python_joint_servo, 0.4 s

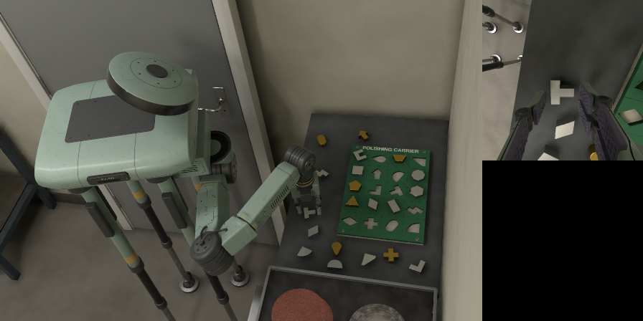R joints 95 99 -67 138 -67 98 -43, 498 -119 48, 1 0 -100, 100 0 1, 46. Torso joints 601. Base. Camera 557 -1157 1578, -14 63 -76, 98 -2 -19
arm.servo_j([1.651, 1.731, -1.173, 2.409, -1.172, 1.707, -0.758])
arm.gripper.move(0.046)
torso.move(0.601)
base.move(0.000, 0.000, 0.000)

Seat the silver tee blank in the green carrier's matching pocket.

arm.servo_j([1.652, 1.719, -1.202, 2.420, -1.198, 1.695, -0.755])
